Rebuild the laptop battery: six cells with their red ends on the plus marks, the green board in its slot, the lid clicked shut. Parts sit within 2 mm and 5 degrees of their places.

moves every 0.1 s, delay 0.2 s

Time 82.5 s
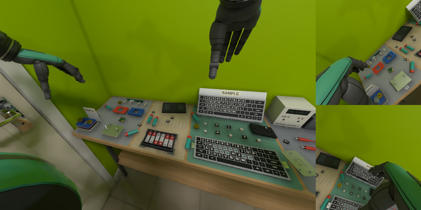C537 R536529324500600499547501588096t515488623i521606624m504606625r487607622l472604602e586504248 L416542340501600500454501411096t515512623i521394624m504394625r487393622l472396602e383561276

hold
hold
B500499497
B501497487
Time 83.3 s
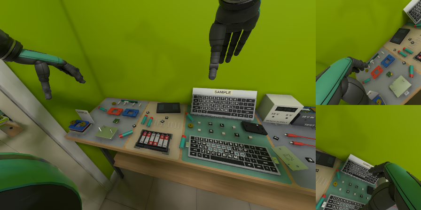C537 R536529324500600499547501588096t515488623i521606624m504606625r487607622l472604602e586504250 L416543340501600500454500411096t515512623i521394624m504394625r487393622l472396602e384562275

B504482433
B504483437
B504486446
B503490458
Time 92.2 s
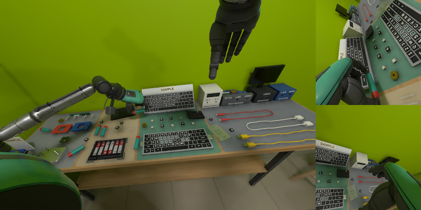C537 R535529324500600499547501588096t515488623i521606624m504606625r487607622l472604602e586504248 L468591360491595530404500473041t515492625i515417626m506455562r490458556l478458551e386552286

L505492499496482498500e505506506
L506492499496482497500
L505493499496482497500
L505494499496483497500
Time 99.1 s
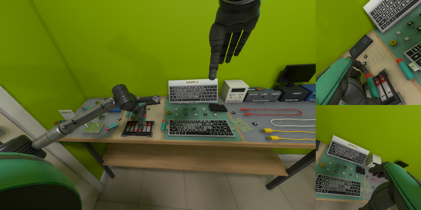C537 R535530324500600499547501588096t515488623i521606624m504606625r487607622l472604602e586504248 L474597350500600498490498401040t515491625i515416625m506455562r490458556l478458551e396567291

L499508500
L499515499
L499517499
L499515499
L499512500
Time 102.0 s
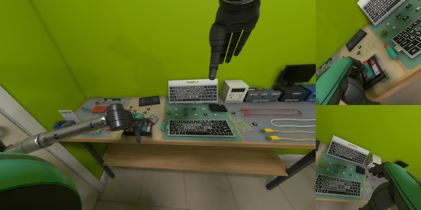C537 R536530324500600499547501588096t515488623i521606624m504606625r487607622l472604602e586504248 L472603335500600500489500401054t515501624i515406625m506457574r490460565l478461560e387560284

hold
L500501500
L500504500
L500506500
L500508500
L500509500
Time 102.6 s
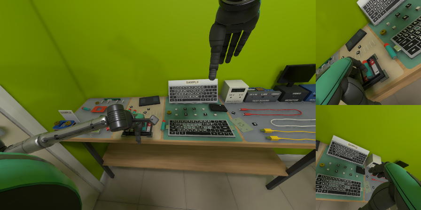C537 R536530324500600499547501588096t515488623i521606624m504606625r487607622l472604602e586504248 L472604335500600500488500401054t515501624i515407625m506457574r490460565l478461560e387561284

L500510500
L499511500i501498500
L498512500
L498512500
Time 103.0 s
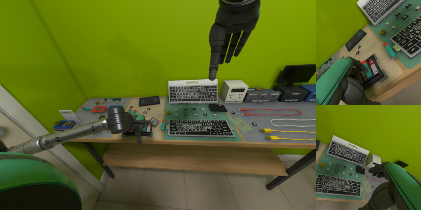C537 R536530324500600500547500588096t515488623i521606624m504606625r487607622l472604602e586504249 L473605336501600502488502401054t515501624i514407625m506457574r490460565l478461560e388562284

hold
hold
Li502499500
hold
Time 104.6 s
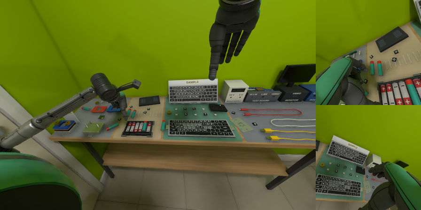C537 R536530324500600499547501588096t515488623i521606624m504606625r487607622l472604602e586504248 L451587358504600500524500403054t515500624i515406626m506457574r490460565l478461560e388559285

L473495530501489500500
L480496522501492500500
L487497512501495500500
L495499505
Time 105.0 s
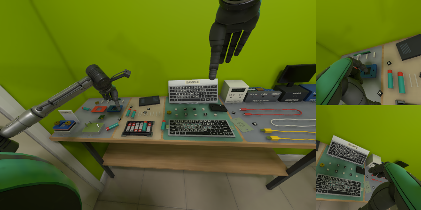C537 R536529324500600499547501588096t515488623i521606624m504606625r487607622l472604602e586504248 L439585373505600501540499408054t515500624i515406626m506457574r490460565l478461560e388554288

L499500501
hold
hold
hold
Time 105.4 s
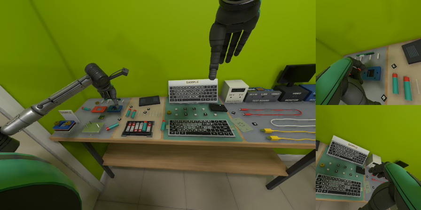C537 R536529324500600499547501588096t515488623i521606624m504606625r487607622l472604602e586504248 L436585375505600502543500410054t515500624i515406626m506457574r490460565l478461560e388553289

B500500501
B499500511
B498500529
B496500544
B496501548
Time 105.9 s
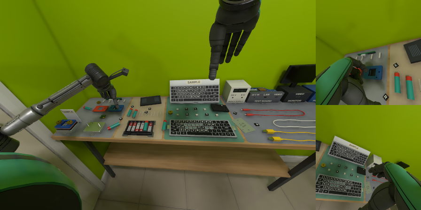C537 R535530324500600499547501588096t515488623i521606624m504606625r487607622l472604602e586504247 L436585375504600502543500410054t515500624i515406626m506457574r490460565l478461560e389553290

B497501540
B499500523
hold
hold
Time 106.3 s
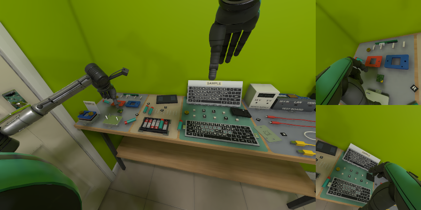C537 R535529324500600499547500588096t515488623i521606624m504606625r487607622l472604602e587504247 L437585375505600502543500410054t515500624i515406626m506457574r490460565l478461560e390553290

hold
hold
L497500501
L491501508500497500500
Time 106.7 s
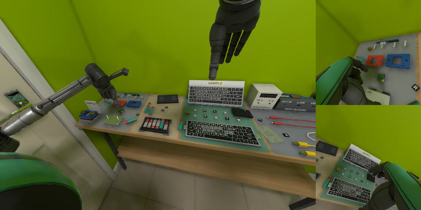C537 R536530324500600499547501588096t515488623i521606624m504606625r487607622l472604602e586504248 L436585375505600502543500410054t515500624i515406626m506457574r490460565l478461560e388553289

L483502518500493499500
L473503528501489499500
L466505535501486499500
L462506538501484499500
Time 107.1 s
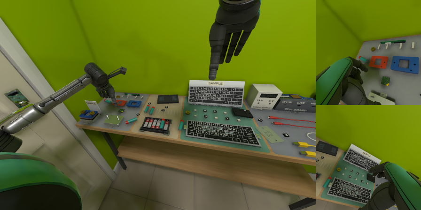C537 R535529324500600499547501588096t515488623i521606624m504606625r487607622l472604602e586504248 L431586380505600502549499413054t515500624i515406626m506457574r490460565l478461560e389553290

L461507539502484499500
L461507540502484499500
L462509539502484499500
L464513537502485500500
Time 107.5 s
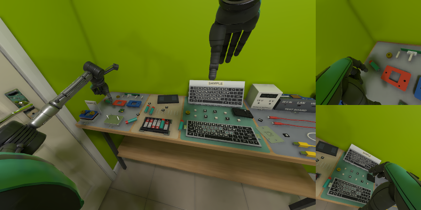C537 R536530324500600499547501588096t515488623i521606624m504606625r487607622l472604602e586504248 L416589397507600505567499426054t515500624i515406626m506457574r490460565l478461560e397559297

L468517533502486500500
L479518523502489500500
L490517513502492501500
L496511505
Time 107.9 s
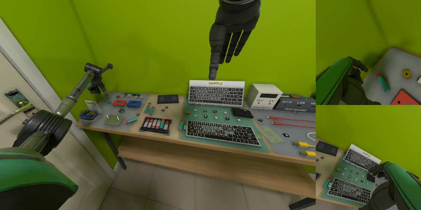C537 R536530324500600499547501588096t515488623i521606624m504606625r487607622l472604602e586504248 L402595412507599507581498441054t515500624i515406626m506457574r490460565l478461560e411560308

hold
L499501500
hold
hold
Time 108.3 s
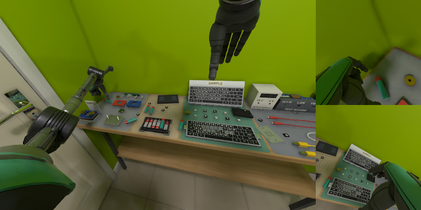C537 R536529324500600499547501588096t515488623i521606624m504606625r487607622l472604602e586504248 L401598415506599509584500445054t515500624i515406626m506457574r490460565l478461560e416559311

L502507502
L503514505500501500500
L504519506
L504520505500501500500
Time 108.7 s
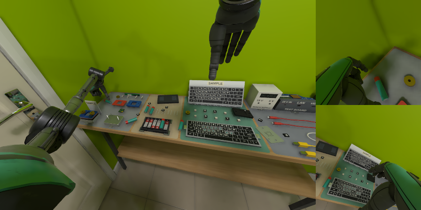C537 R536530324500600499547501588096t515488623i521606624m504606625r487607622l472604602e586504248 L401601416506599509584500445054t515500624i515406626m506457574r490460565l478461560e417559311

L503516503
L501511501t500496500i500502500
L500506500t500490500i500507500
L500503500t500487500i500511500
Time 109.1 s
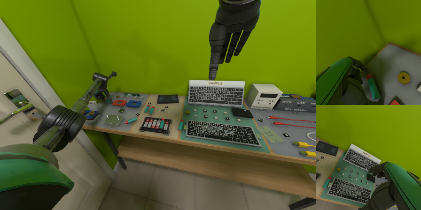C537 R535530324500600499547501588096t515488623i521606624m504606625r487607622l472604602e586504248 L402608417506599509583500444054t515500624i515406626m506457574r490460565l478461560e421560313

Lt500494500i500511500
Lt500495500i500499500
Lt500495500i500503500
L500498499t500489500i500509500m500500497r500499498l501500497
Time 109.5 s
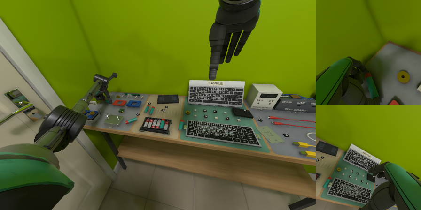C537 R536530324500600499547501588096t515488623i521606624m504606625r487607622l472604602e586504248 L402610417506599509583500444041t515492624i515415626m506457574r490460565l478461560e422560313

L500489498500502500500t501486499i501516499r500500497
L501477496500505500500m500500497
L507466490499509500500t501486499m500500497r500500497l501500497
L515462484499514501500i501515499m500500497r500500497
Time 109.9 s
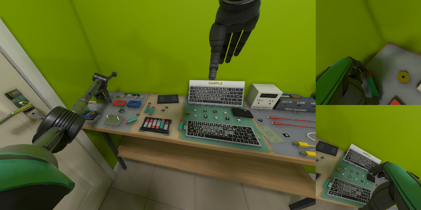C537 R536530324500600499547501588096t515488623i521606624m504606625r487607622l472604602e586504248 L402607417506599509582500443039t515490624i515415626m506457571r490460563l479461557e420560312

L525467477499517501500m500500497l500500498e467500480
L534477472498518501500m500500497r500500497l500500498
L540489469498518501500
L543496468498518501500i501514499m500500497r499499497l500499498
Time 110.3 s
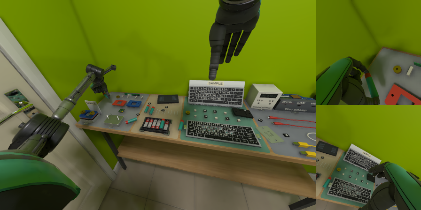C537 R536530324500600499547501588096t515488623i521606624m504606625r487607622l472604602e586504248 L410593409506600507568501427039t515490624i515415625m506457568r491460560l479461555e409561306

L543499468498518501500
L543500469498518501500
L543500469499518500500m500499498r500499499l500499499
L543500468499518500500e488493490
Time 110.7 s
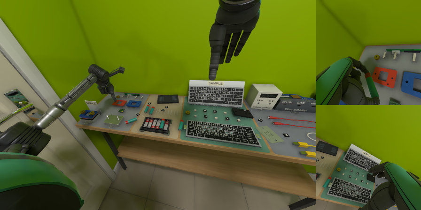C537 R536530324500600499547501588096t515488623i521606624m504606625r487607622l472604602e586504248 L427591395505600503547501412039t515490624i515415625m506457564r490459557l479460552e399561298

L543500468499518501500e490492492
L542500469499518501500m500499500r500498499l500499499
L542501469499518501500
L542501469499518501500
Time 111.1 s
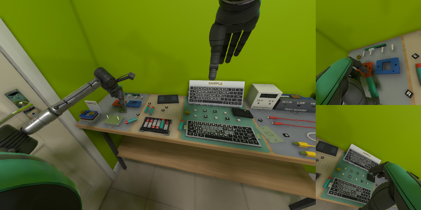C537 R536530324500600499547501588096t515488623i521606624m504606625r487607622l472604602e586504248 L446591381503600502522501403040t515490624i515415625m506456563r490459557l478459551e393559293

L542501469499518501500
L542504469499518501500
L539509471499517501500
L534513475499515501500
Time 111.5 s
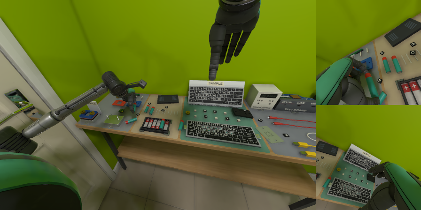C537 R536530324500600499547501588096t515488623i521606624m504606625r487607622l472604602e586504248 L463591368501600501496501400040t515490624i515415625m506455563r490457556l478458551e393560293

L522516483500512500500
L511516491500508500500
L504510497
hold
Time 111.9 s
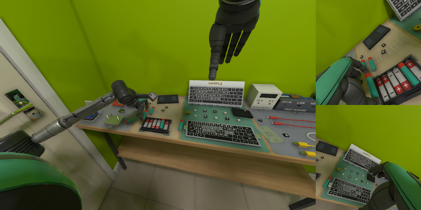C537 R536530324500600499547501588096t515488623i521606624m504606625r487607622l472604602e586504248 L475597358500600500476500403040t515490624i515415625m506455563r490457556l478458551e395564293

L500500500
hold
L499501500500501500500
L499506500499501500500
L500512499498501500500
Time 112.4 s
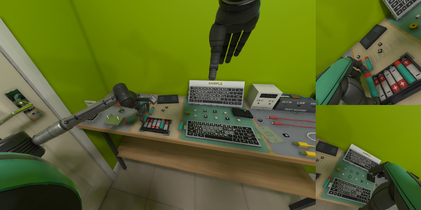C537 R536530324500600499547501588096t515488623i521606624m504606625r487607622l472604602e586504248 L476599358500600500474500403040t515490624i515415625m506455563r490457556l478458551e396565293

L500513499
L500511500
L500509500
L500508499t500489499i501511500
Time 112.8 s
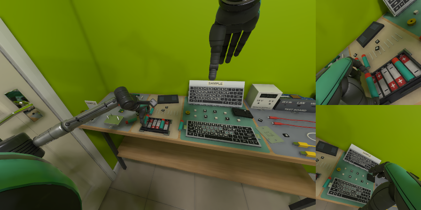C537 R536530324500600499547501588096t515488623i521606624m504606625r487607622l472604602e586504248 L476604358500600498473498404040t515490624i515415625m506455563r490457556l478458551e395566292

Lt500496500i500504500
Lt500501500i500499500
Lt500501500i500499500
Lt500502500i500498500
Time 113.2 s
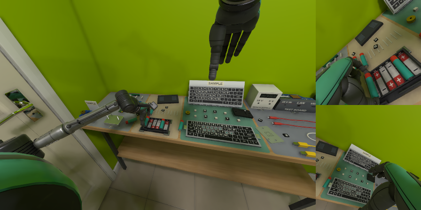C537 R536530324500600499547501588096t515488623i521606624m504606625r487607622l472604602e586504248 L476607358500600498473498404041t515490624i515414625m506455563r490457556l478458551e395567291

Lt500502500i500498500
L500500500t500506500i500496500m500501502r500501501l500501501
Lt500507500m500501505r500501502
Lt500507500i500498500m500502507r500502506l501502505
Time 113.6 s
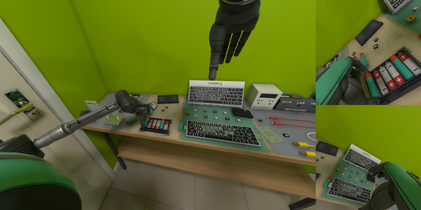C537 R536530324500600499547501588096t515488623i521606624m504606625r487607622l472604602e586504248 L476607357500600498473498404044t515492624i515412625m506455563r490457556l478458551e395567291

Lt500508500m500501507r500501504l501501504
L500499499t500510499i500498500m500500506l501501506
L500491499t500513499i500497500r500502503
L499483496t499514498r500502503l500501504
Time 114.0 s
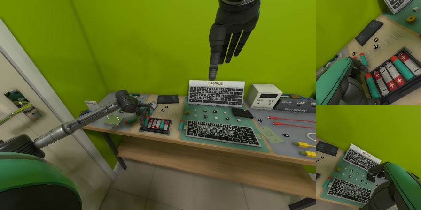C537 R536530324500600499547501588096t515488623i521606624m504606625r487607622l472604602e586504248 L476606358500600498473498404045t515493625i515409625m506457571r490459561l478460555e395567291

L496486485501500500500t500503500m500500501r500501503l500500502
L493495473502499500500t500497500r500500502e480472490
L492500468t500495501
L493501470r500499501
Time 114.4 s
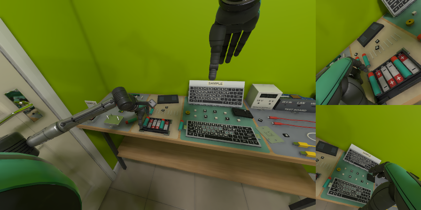C537 R536530324500600499547501588096t515488623i521606624m504606625r487607622l472604602e586504248 L475602353500600499473499404059t515505624i515406625m506457574r490461564l478461560e393564291

L497503480t500498500r500499501
L499503491
hold
hold
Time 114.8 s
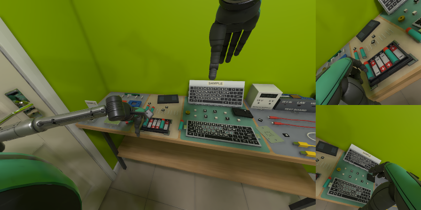C537 R535529324500600499547501588096t515488623i521606624m504606625r487607622l472604602e586504248 L472603343500600500474500403054t515500624i515406625m506457574r490460566l479461560e386547288

L500500500
L500500500
hold
L500500500
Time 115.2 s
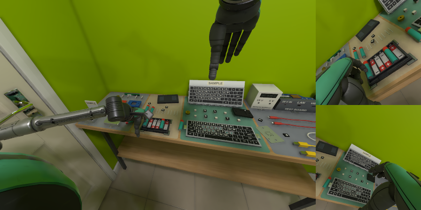C537 R535529324500600499547501588096t515488623i521606624m504606625r487607622l472604602e586504248 L472603343500600500474500403054t515500624i515406625m506457574r490460566l479461560e386546287

L500503500
L500505500
L500506500
L500507500
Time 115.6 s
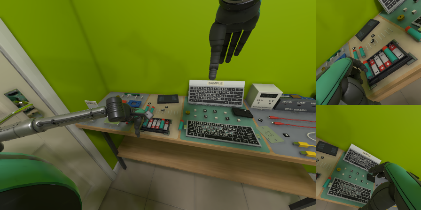C537 R535529324500600499547501588096t515488623i521606624m504606625r487607622l472604602e586504248 L472604343500600500474500403054t515500624i515406625m506457574r490460566l479461560e386547287

L499509500
L499510500
L498511500i501499500
L498511500
